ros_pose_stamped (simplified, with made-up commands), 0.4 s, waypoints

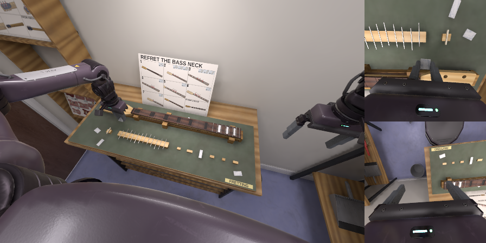R 420 -291 305, 0 0 -100, 0 100 0, 110. L 466 452 85, 0 0 -100, 6 100 0, 25. Base. Head 16 54. Camera 125 21 677, 56 16 -82, 27 -96 0
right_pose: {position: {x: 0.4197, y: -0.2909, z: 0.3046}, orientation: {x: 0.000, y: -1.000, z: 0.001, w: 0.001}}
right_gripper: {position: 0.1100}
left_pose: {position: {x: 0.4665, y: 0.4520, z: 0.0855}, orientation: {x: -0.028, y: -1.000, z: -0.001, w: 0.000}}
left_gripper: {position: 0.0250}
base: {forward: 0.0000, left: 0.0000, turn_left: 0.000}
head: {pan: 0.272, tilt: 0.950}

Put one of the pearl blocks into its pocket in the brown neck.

right_pose: {position: {x: 0.4199, y: -0.2914, z: 0.3044}, orientation: {x: 0.000, y: -1.000, z: 0.000, w: 0.001}}
left_pose: {position: {x: 0.5154, y: 0.3674, z: 0.0855}, orientation: {x: -0.009, y: -1.000, z: 0.001, w: -0.001}}
left_gripper: {position: 0.0000}
base: {forward: -0.0001, left: 0.0002, turn_left: 0.000}
